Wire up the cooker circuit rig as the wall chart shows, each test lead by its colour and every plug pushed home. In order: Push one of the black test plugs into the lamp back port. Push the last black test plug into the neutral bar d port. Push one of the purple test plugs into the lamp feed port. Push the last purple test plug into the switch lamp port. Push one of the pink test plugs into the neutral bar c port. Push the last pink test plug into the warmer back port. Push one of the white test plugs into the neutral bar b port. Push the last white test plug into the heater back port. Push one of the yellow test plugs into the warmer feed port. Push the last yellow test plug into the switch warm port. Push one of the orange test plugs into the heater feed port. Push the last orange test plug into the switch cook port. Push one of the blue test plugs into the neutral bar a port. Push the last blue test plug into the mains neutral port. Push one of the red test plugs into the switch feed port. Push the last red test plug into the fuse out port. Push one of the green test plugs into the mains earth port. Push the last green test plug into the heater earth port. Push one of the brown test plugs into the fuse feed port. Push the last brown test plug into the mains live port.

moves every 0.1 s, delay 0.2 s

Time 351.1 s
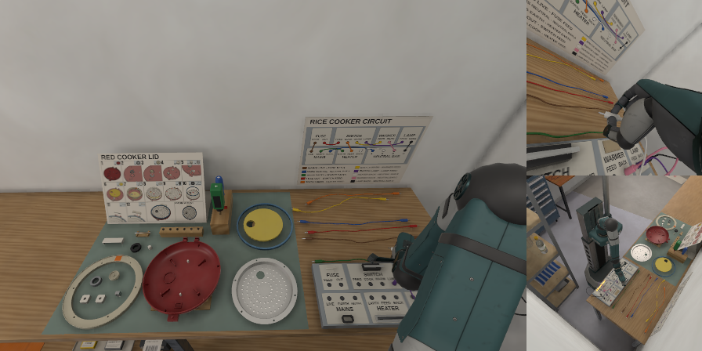C541 R613685363518593531554464576001t518534607i519555609m507545563e580561306

R500479500e500479500
R500480500e501480501
R500480500e501480501
R500479500e500479500
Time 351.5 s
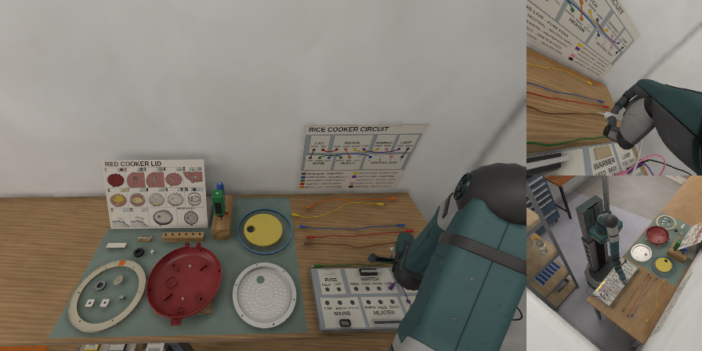C541 R613686363518593531554464576001t518534607i519555609m507545563e580561306

R500479500e500479500
R500481500e501481501
R501486500e503485504
R501493500e503492504
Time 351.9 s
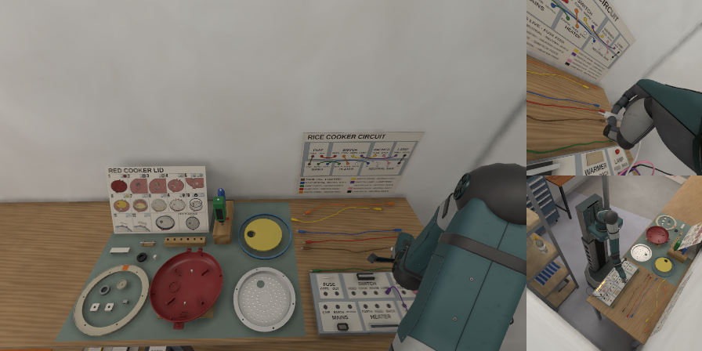C541 R613686363518593531554464576001t518534607i519555609m507545563e580561306

R500498500
hold
hold
hold
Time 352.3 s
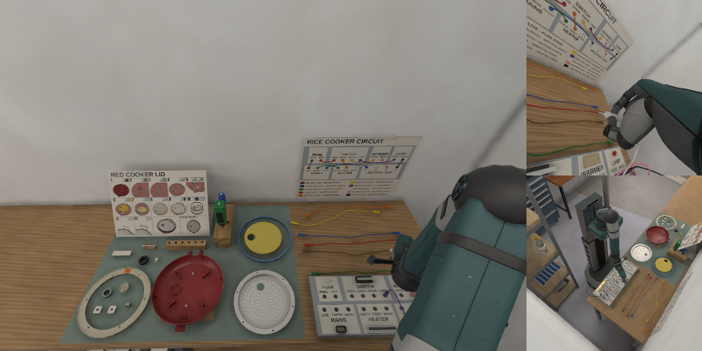C541 R613688363518593531554464576001t518534607i519555609m507545563e581563307

R500501496498498496500
R499503492496495492500
R497505488494493489500
R497506485492491487500
